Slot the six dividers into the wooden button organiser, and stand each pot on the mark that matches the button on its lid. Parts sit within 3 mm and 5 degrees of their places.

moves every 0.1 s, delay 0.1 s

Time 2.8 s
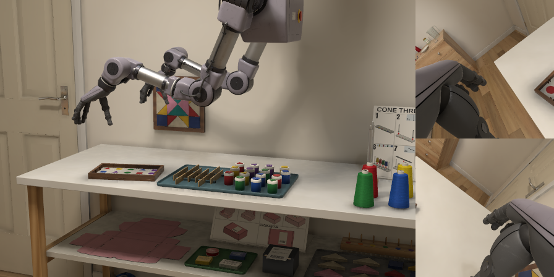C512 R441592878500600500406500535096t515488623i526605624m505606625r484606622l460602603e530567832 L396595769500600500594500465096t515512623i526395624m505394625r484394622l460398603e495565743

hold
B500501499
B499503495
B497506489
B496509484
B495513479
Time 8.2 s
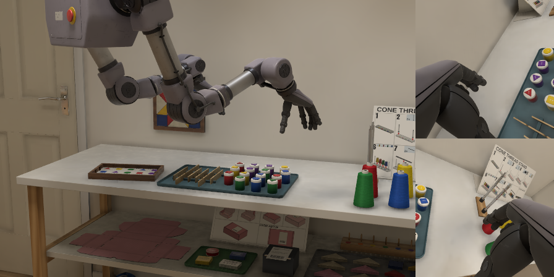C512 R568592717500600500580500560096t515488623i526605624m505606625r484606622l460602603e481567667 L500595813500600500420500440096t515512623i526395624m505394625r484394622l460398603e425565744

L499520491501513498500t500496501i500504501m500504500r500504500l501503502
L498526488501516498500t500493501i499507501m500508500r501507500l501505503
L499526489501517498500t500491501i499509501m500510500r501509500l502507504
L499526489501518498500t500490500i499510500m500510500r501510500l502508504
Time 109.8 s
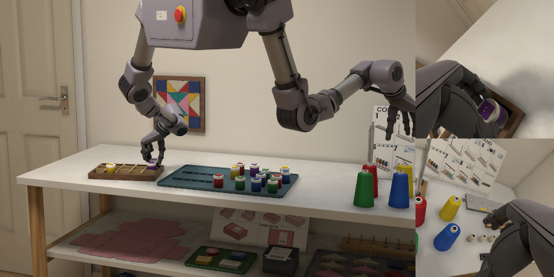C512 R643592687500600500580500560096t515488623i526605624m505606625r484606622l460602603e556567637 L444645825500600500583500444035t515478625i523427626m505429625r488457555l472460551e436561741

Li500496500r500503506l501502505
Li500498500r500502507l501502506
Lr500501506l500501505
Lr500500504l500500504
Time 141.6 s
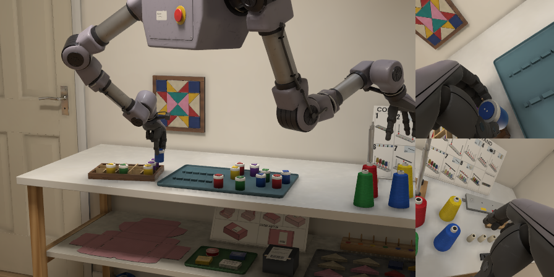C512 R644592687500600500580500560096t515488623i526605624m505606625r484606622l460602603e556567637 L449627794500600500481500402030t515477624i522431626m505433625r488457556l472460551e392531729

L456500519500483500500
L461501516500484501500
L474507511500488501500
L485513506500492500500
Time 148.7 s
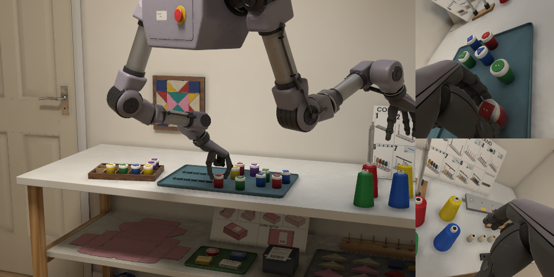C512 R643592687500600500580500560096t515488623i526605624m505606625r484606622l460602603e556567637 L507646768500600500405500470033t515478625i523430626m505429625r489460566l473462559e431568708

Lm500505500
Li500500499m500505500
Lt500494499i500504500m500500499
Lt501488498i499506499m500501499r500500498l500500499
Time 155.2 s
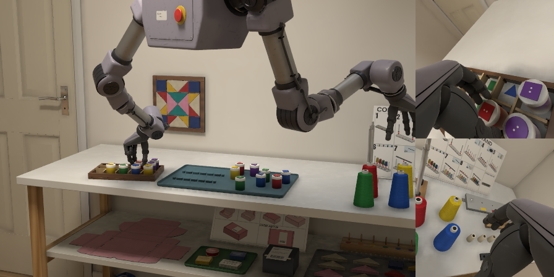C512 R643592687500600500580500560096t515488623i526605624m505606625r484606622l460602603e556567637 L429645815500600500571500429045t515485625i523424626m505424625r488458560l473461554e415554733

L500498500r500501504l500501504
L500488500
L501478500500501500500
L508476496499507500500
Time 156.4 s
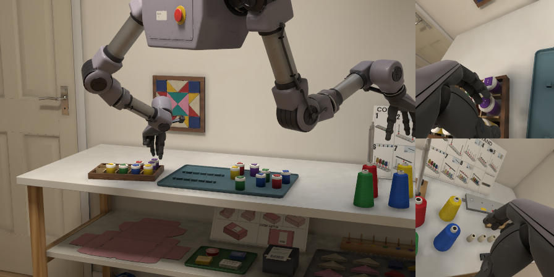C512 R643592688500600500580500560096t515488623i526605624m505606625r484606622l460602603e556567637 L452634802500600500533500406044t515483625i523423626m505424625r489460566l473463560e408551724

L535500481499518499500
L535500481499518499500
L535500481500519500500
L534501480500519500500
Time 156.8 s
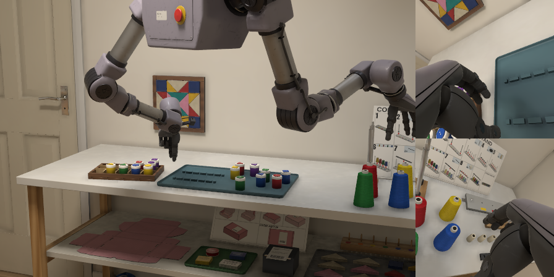C512 R643592688500600500580500560096t515488623i526605624m505606625r484606622l460602603e556567637 L467633794500600500506500400044t515483625i523423626m505424625r489460566l473463560e412557716

L535500480500518499500
L534500481500518499500
L535500481500518500500
L535500481500518500500
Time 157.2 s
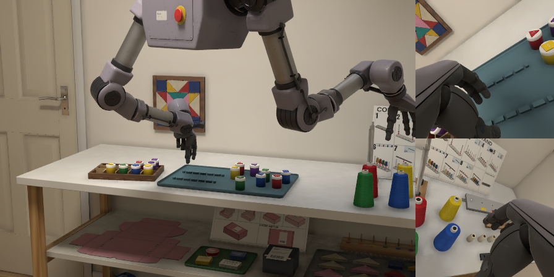C512 R643592687500600500580500560096t515488623i526605624m505606625r484606622l460602603e556567637 L482634785500600500478500403044t515483625i523423626m505424625r489460566l473463560e419562707

L535500481499519499500
L534500481499519499500
L534500481500518500500
L535500480500518500500
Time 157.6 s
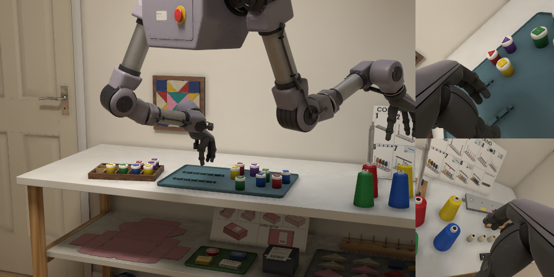C512 R643592688500600500580500560096t515488623i526605624m505606625r484606622l460602603e556567637 L498634776500600500451500413044t515483625i523423626m505424625r489460566l473463560e429567700

L535500481499518500500
L535500481499519500500
L534500481500519500500
L532501482500518499500
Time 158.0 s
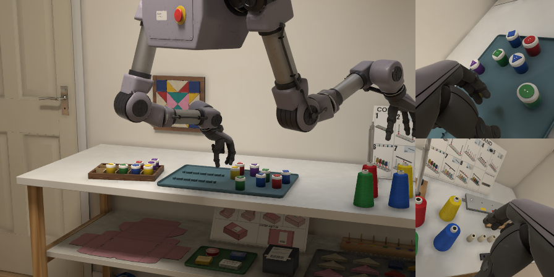C512 R644592687500600500580500560096t515488623i526605624m505606625r484606622l460602603e556567637 L514634768500600500429500430044t515483625i523423626m505424625r489460566l473463560e440570694

L529505484500516499500
L519512489500512500500
L511516494499509500500
L503511498499505500500
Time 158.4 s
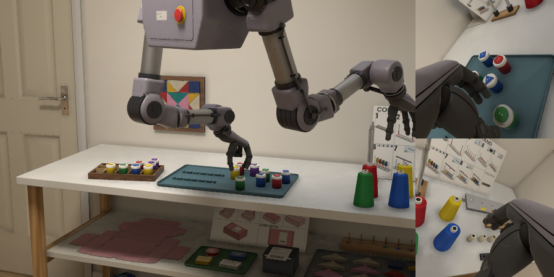C512 R644592687500600500580500560096t515488623i526605624m505606625r484606622l460602603e556567637 L526636761500600501414500449044t515483625i523423626m505424625r489460566l473463560e450572692

L500503500
hold
hold
L500507500
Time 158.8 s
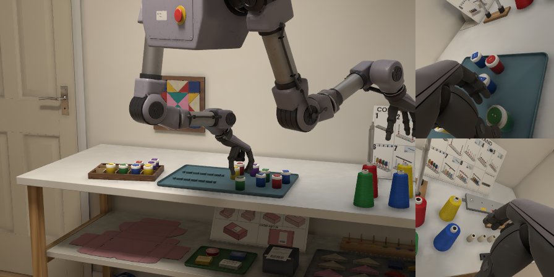C512 R643592687500600500580500560096t515488623i526605624m505606625r484606622l460602603e556567637 L527639760500600500412500452044t515483625i523423626m505424625r489460566l473463560e451572693

L500515500
L500515500
L500512500
L500507500
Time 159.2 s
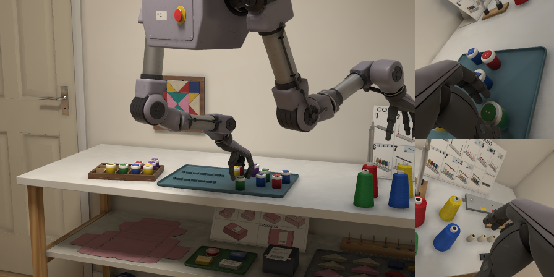C512 R643592687500600500580500560096t515488623i526605624m505606625r484606622l460602603e556567637 L527644760500600500412500452044t515483625i523423626m505424625r489460566l473463560e452573694

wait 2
Lt500498500i500503500m500502500
Lt500494500i499506500m500505500
hold
Lt500495500i499506500m500505500
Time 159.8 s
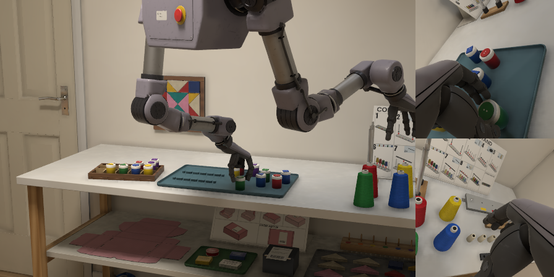C512 R643592687500600500580500560096t515488623i526605624m505606625r484606622l460602603e556567637 L527646760500600500412500452039t515481625i523426626m505426625r489460566l473463560e452573694

Lt500495500i499506500m500505500
Lt501500500i500501500m500505500
Lt501498499i500503499m500501500
Lt501493498i500505498m500501499l500500499
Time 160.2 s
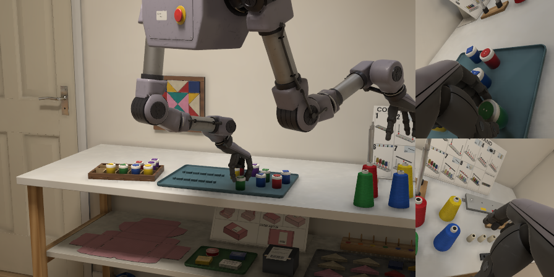C512 R643592687500600500580500560096t515488623i526605624m505606625r484606622l460602603e556567637 L527646760500600500412500452032t514478625i522430626m505431626r489460566l473463560e452573694

Lt500487498i499506499m500502499r500500497l500500498
Lt500487498i499506499m500504499l500500497
L500498500t501488498i499507499r500500497
L500487500m500505498r500500497l500500498
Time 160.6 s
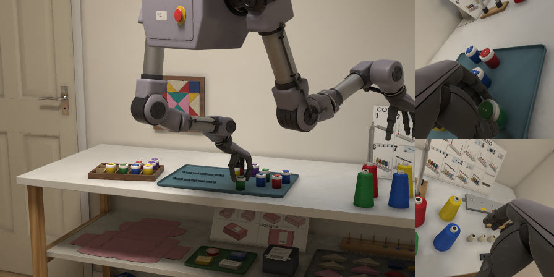C512 R643592687500600500580500560096t515488623i526605624m505606625r484606622l460602603e556567637 L527646760500600500412500452030t514476625i522430626m505431625r489460563l473462558e452573694

L500475500i499508498l500500498
L500468500500499500500r500500497l500500498
L499465500500497500500t502488497r500499497l500500498
L491472505500494500500t502487497l500499498
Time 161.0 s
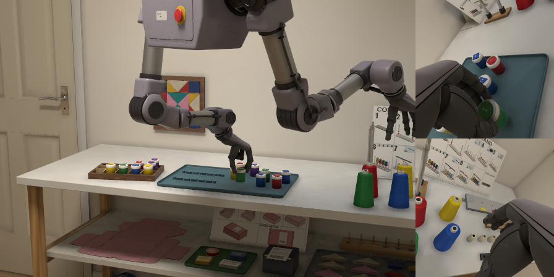C512 R643592687500600500580500560096t515488623i526605624m505606625r484606622l460602603e556567637 L527636760500600500412500452030t514477625i522431626m505432625r489460560l473462555e451572692

L480482510500490500500r500499498l500499498
L469492516500486500500
L462498520500483500500r500499498l500499498
L458499522500482500500
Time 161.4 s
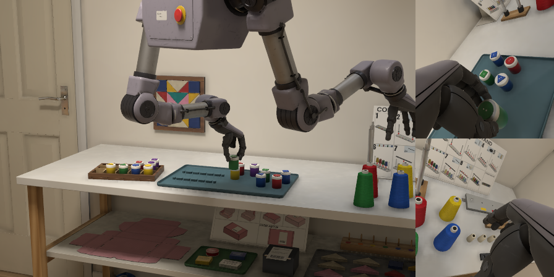C512 R644592687500600500580500560096t515488623i526605624m505606625r484606622l460602603e556567637 L519627764500600500421500439030t514477624i522431626m505432625r488458557l473462553e443571693

L457500522500481501500
L458500522500481501500
L459500521500482500500
L458501521501482500500
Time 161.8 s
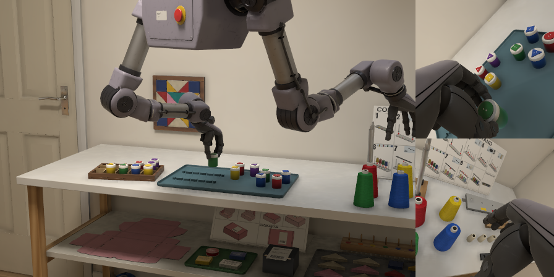C512 R644592687500600500580500560096t515488623i526605624m505606625r484606622l460602603e556567637 L500627774500600500441500419030t514477624i522431626m505432625r488458556l472461551e426566700

L457501522501481500500
L457500522500481500500
L457500522500481500500
L458500522500481501500
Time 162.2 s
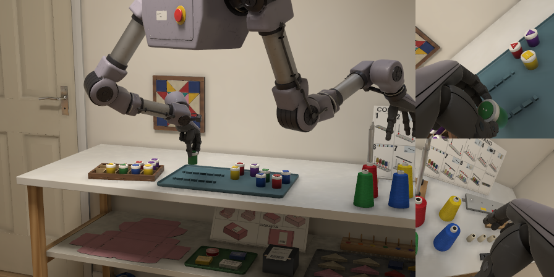C512 R644592687500600500580500560096t515488623i526605624m505606625r484606622l460602603e556567637 L481627784500600500466500406030t514477624i522431626m505432625r488458556l472461551e411557710

L457500522500481501500
L458500522501481500500
L458500522501482500500
L458500522500482500500
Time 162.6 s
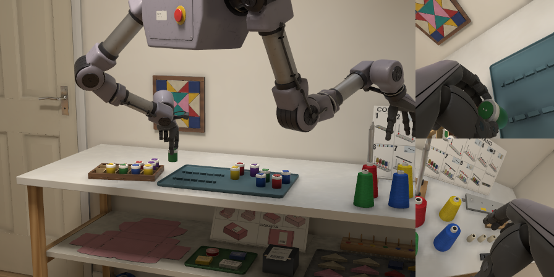C512 R643592688500600500580500560096t515488623i526605624m505606625r484606622l460602603e556567637 L462627794500600500494500400030t514477624i522431626m505432625r488458556l472461551e401546722

L457500522500481500500
L457500521500481501500
L459500521500482501500
L458499522500481500500
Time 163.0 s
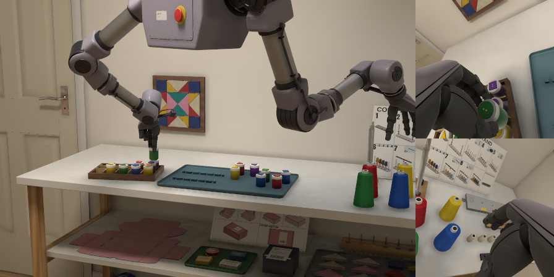C512 R643592687500600500580500560096t515488623i526605624m505606625r484606622l460602603e556567637 L443627803500600500522500402030t514477624i522431626m505432625r488458556l472461551e396535732

L459499522500482500500
L461500520500483501500
L465501518500484501500
L475507513500488500500
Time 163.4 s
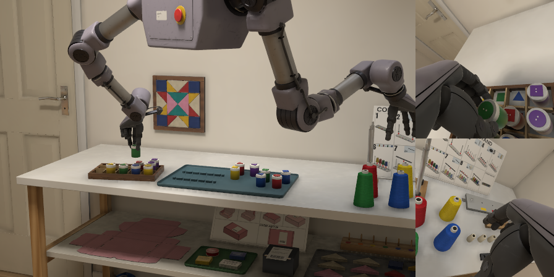C512 R643592688500600500580500560096t515488623i526605624m505606625r484606622l460602603e556567637 L425627813500600500548500412030t514477624i522431626m505432625r488458556l472461551e395528741

L486512507500493500500
L495510502
L499503500501499501500
L500500500
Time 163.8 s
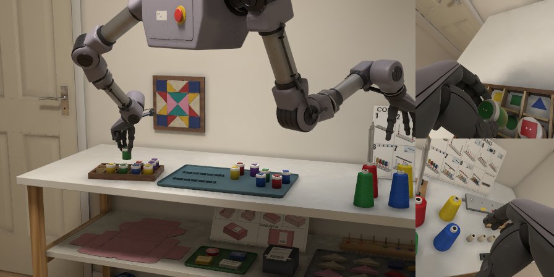C512 R644592687500600500580500560096t515488623i526605624m505606625r484606622l460602603e556567637 L418631817501600500558499419030t514477624i522431626m505432625r488458556l472461551e398532741

hold
L500502500
L499510500
L499519499
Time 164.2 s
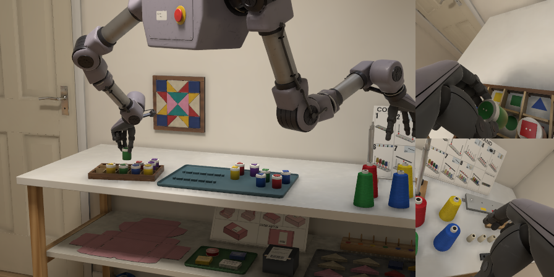C512 R643592688500600500580500560096t515488623i526605624m505606625r484606622l460602603e556567637 L418631817500600500559500419030t514477624i522431626m505432625r488458556l472461551e398533740

L500524499
L500524500
L500520500
L500515499
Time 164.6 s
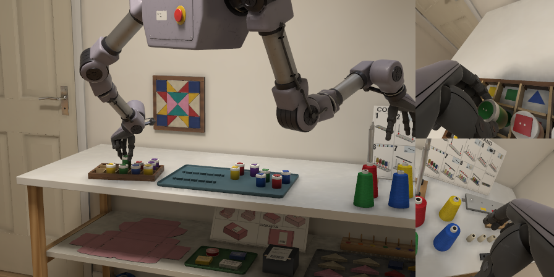C512 R643592687500600500580500560096t515488623i526605624m505606625r484606622l460602603e556567637 L417641817500600500559500419030t514477624i522431626m505432625r488458556l472461551e405544735

L500507500500500500500
hold
hold
hold
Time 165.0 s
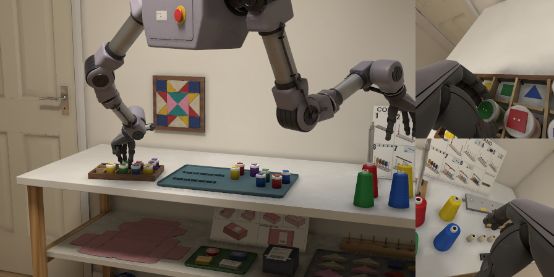C512 R643592688500600500580500560096t515488623i526605624m505606625r484606622l460602603e556567637 L417645816500600500559500419030t514477624i522431626m505432625r488458556l472461551e408548734

hold
L500500500t501490498i500506499m500503499l500499500
Lt500497500i500502500m500501500
Lt500501500i500499500m500499500l500501500
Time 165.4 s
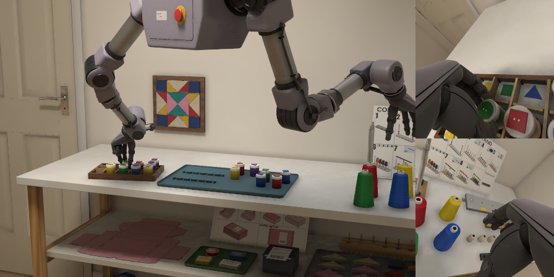C512 R643592687500600500580500560096t515488623i526605624m505606625r484606622l460602603e556567637 L417645816500600500559500419030t514477624i522431626m505431625r488458556l472460551e408548734

Ll500501500
Lt500501500i500499500m500499500
Li500499500m500499500
Lt500503500i500497500m500497500
Lt501505500i501494500m500494500r500501503l500501502
Lt501504500r500501505l500501505
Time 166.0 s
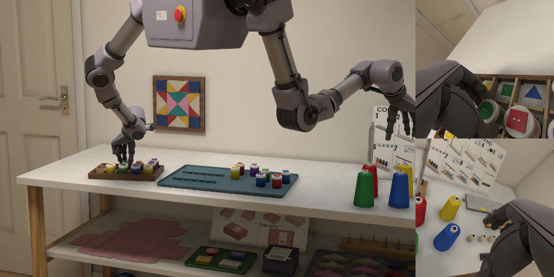C512 R643592687500600500580500560096t515488623i526605624m505606625r484606622l460602603e556567637 L417645816500600500559500419035t514479625i523428626m505429625r488458556l473461551e408548734

Lr500501505l500500506
Lr500501506l500501505
Lr500501505
L500498500i500501500r500501504l500501502
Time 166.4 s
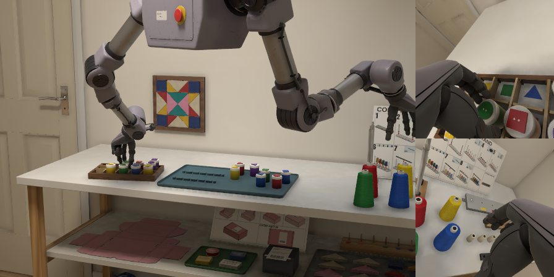C512 R643592687500600500580500560096t515488623i526605624m505606625r484606622l460602603e556567637 L417645816500600500559500419044t515483625i523423626m505424625r489459562l473462557e408548734

L500488500
L501477500500501500500
L509476497500506500500
L520481493500511500500
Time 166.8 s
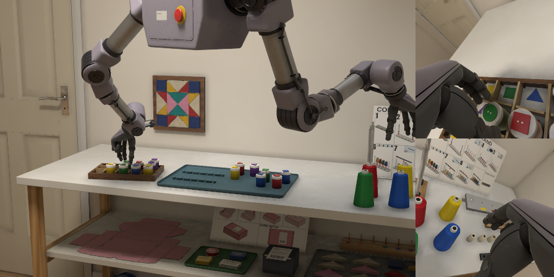C512 R643592687500600500580500560096t515488623i526605624m505606625r484606622l460602603e556567637 L418640816500600500558500419044t515483625i523424626m505424625r489460566l473463559e404543736

L532489488499514500500
L541494486499517500500
L544499484500518499500
L545500484500519499500
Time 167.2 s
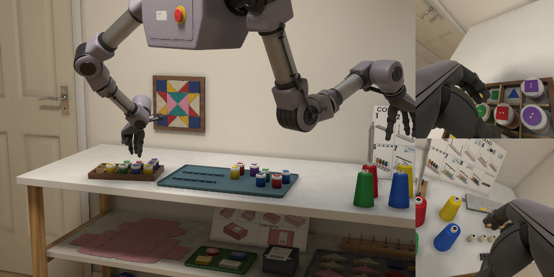C512 R643592688500600500580500560096t515488623i526605624m505606625r484606622l460602603e556567637 L430634812499600500540500408044t515483625i523424626m505424625r489460566l473463559e400539734

L545500484500519500500
L546500484500518500500
L545501484500518499500
L544501484500518499500
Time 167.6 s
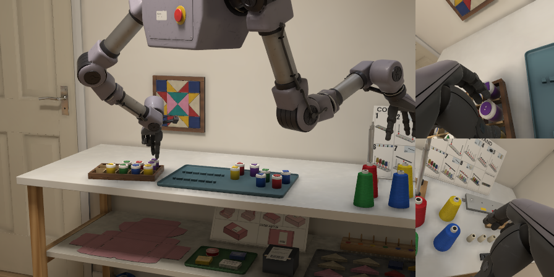C512 R643592687500600500580500560096t515488623i526605624m505606625r484606622l460602603e556567637 L450634804499600500513500401044t515483625i523424626m505424625r489460566l473463559e404546727

L545500484500519500500
L546500484500519500500
L545500485499518499500
L544500484499518499500
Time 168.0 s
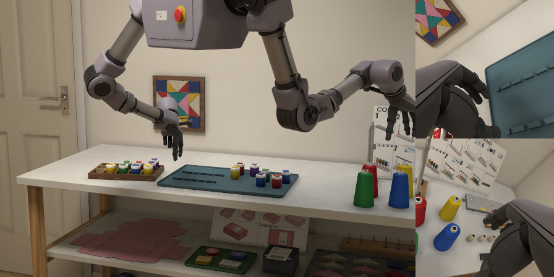C512 R643592687500600500580500560096t515488623i526605624m505606625r484606622l460602603e556567637 L470634797500600501484501401044t515483625i523424626m505424625r489460566l473463559e411556720

L545500484500518500500
L544500484500518500500
L545500484500519500500
L543500485500518500500
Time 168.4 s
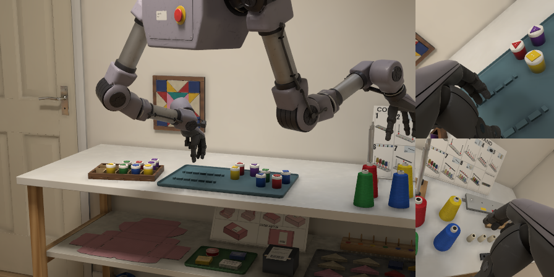C512 R643592687500600500580500560096t515488623i526605624m505606625r484606622l460602603e556567637 L490634790500600500458500409044t515483625i523424626m505424625r489460566l473463559e423564713

L544500485500518500500
L545499484500519499500
L544500484499518500500
L544500485499518500500
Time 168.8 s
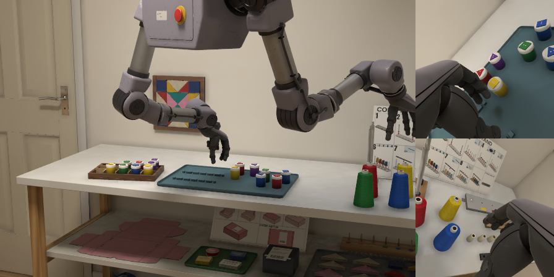C512 R644592687500600500580500560096t515488623i526605624m505606625r484606622l460602603e556567637 L510634783500600501434501425044t515483625i523424626m505424625r489460566l473463559e437570708

L545499485500519499500
L544500484500519500500
L543500484500518500500
L545500484500518500500
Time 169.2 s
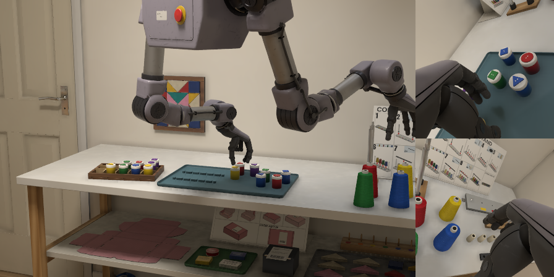C512 R643592687500600500580500560096t515488623i526605624m505606625r484606622l460602603e556567637 L530634776500600500416500446044t515483625i523424626m505424625r489460566l473463559e454574706

L545500484500518500500
L545500484499518500500
L541501486499517500500
L534504489500515500500
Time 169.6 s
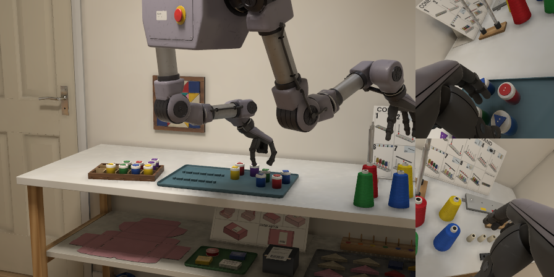C512 R643592687500600500580500560096t515488623i526605624m505606625r484606622l460602603e556567637 L550634769500600500404500471044t515483625i523424626m505424625r489460566l473463559e471574707

L522511492500511499500
L511516496500507499500
L503512498500504500500
hold
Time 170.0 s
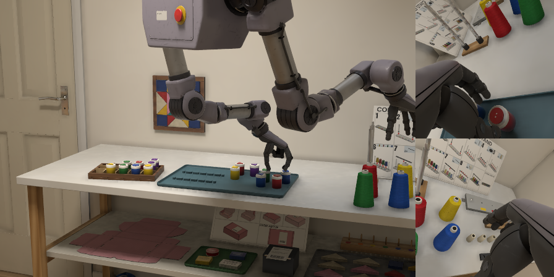C512 R643592687500600500580500560096t515488623i526605624m505606625r484606622l460602603e556567637 L560638765500600500401500489044t515483625i523424626m505424625r489460566l473463559e481572710

hold
hold
L500507501
L500514501
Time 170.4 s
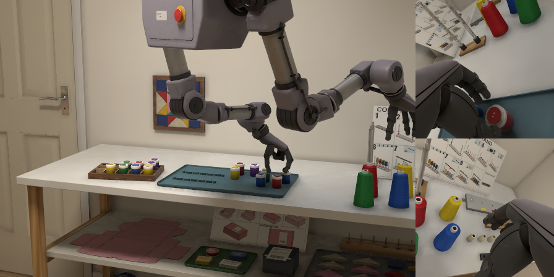C512 R643592687500600500580500560096t515488623i526605624m505606625r484606622l460602603e556567637 L561639765500600500401500490044t515483625i523424626m505424625r489460566l473463559e481572710

L500515500
L500512500
L500508500
hold
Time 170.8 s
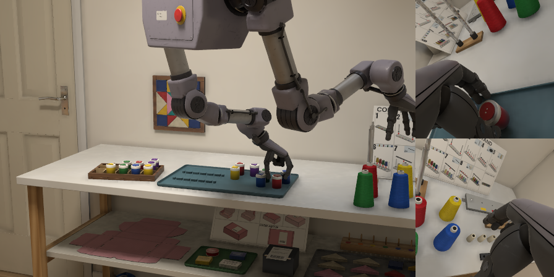C512 R644592687500600500580500560096t515488623i526605624m505606625r484606622l460602603e556567637 L561645765500600500401500490044t515483625i523424626m505424625r489460566l473463559e482572711

hold
Lt500497499i500503499m500501500
Lt500494499i499506499m500505500
Lt500495500
Lt500496500i500504500m500505500
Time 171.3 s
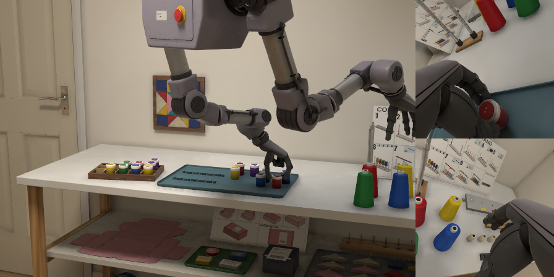C512 R643592687500600500580500560096t515488623i526605624m505606625r484606622l460602603e556567637 L561646765500600500401500490037t515479624i523428625m505427625r489460566l473463559e482572712

Lt500497500i500504500m500505500
Lt500502500i500499500m500505500
Lm500505500
Lt500497500i500501500m500500499
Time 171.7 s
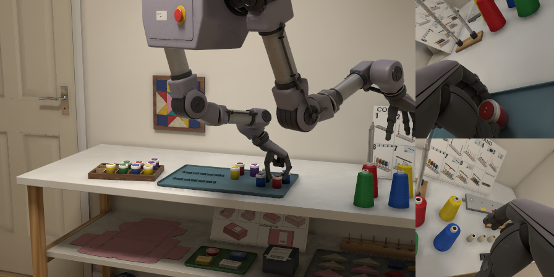C512 R643592687500600500580500560096t515488623i526605624m505606625r484606622l460602603e556567637 L561646765500600500401500490034t515480624i523429625m505432625r489460566l473463559e482572712

Lt501490499i500504500m500500499r500500499l500499499
Lr500500497l500500497
L500498500t500494499m500502500
L500488500i500504499m500503499r500500497l500500498
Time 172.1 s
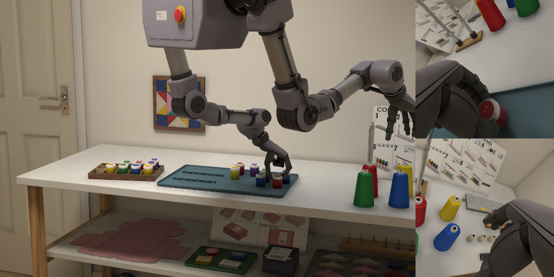C512 R643592687500600500580500560096t515488623i526605624m505606625r484606622l460602603e556567637 L561646765500600500401500490031t515477624i523429626m505431625r489460564l473463557e482572712

L500476500t500494499i500505499m500504499r500500497l500500498
L500466500500499500500t501493499l500500498
L498463501500497500500t501491498i500506499m500505499r500500497l500500498
L490471503500494500500t501490498l500499498
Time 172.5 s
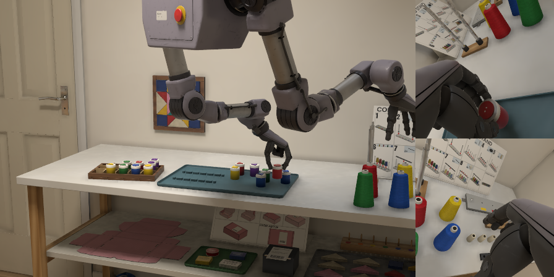C512 R643592687500600500580500560096t515488623i526605624m505606625r484606622l460602603e556567637 L560634765500600500401500488031t515477624i523430625m505432625r489460560l473463555e480572709

L478482505499490500500t501488498i499506499m500505499r500499497l500499498
L465492508499486500500l500499498
L456497511500484500500
L452500512500483500500i499507498r500499499l500499499
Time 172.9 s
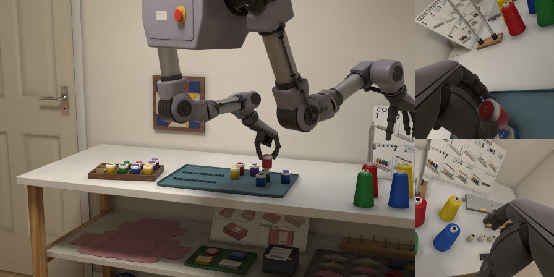C512 R644592687500600500580500560096t515488623i526605624m505606625r484606622l460602603e557567637 L549627768500600500404500471030t515476624i523430626m505432625r488459557l473462552e472574706

L452501513500482500500
L451501513500482501500
L450500512500482501500m500505498r500499499l500499499
L452500512500482500500
